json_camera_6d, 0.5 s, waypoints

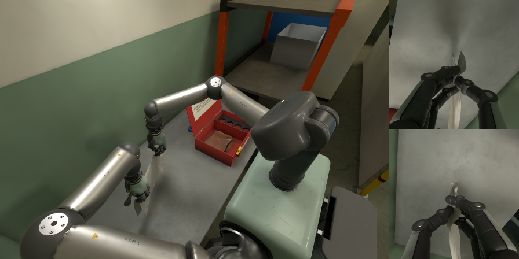R -201 120 1001, -4 72 69, 98 15 -10, 1, tips 0 -9 143, 23 -6 143, 0 9 147, -23 -4 145. L -243 297 812, -5 72 70, -98 -17 11, 1, tips 0 11 142, 23 3 144, 0 -8 146, -23 4 144. Base. Camera 1016, -1 -73 -69
{"right": {"position": [-0.201, 0.120, 1.001], "rotation": [0.176, -0.675, 0.716, 0.984, 0.149, -0.102], "gripper": 0.001, "thumb": [0.000, -0.009, 0.143], "index": [0.023, -0.006, 0.143], "middle": [0.000, 0.009, 0.147], "ring": [-0.023, -0.004, 0.145]}, "left": {"position": [-0.243, 0.297, 0.812], "rotation": [-0.197, 0.678, -0.708, -0.979, -0.171, 0.110], "gripper": 0.001, "thumb": [0.000, 0.011, 0.142], "index": [0.023, 0.003, 0.144], "middle": [0.000, -0.008, 0.146], "ring": [-0.023, 0.004, 0.144]}, "base": [0.000, 0.000, 0.000]}

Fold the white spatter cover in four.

{"right": {"position": [-0.200, 0.120, 1.001], "rotation": [0.180, -0.676, 0.715, 0.983, 0.153, -0.103], "gripper": 0.000, "thumb": [0.000, 0.001, 0.138], "index": [0.023, -0.006, 0.143], "middle": [0.000, -0.001, 0.142], "ring": [-0.023, -0.008, 0.143]}, "left": {"position": [-0.243, 0.298, 0.812], "rotation": [-0.199, 0.677, -0.708, -0.979, -0.172, 0.110], "gripper": 0.000, "thumb": [0.000, 0.001, 0.138], "index": [0.023, 0.005, 0.143], "middle": [0.000, 0.001, 0.143], "ring": [-0.023, 0.008, 0.142]}, "base": [0.000, 0.000, 0.000]}
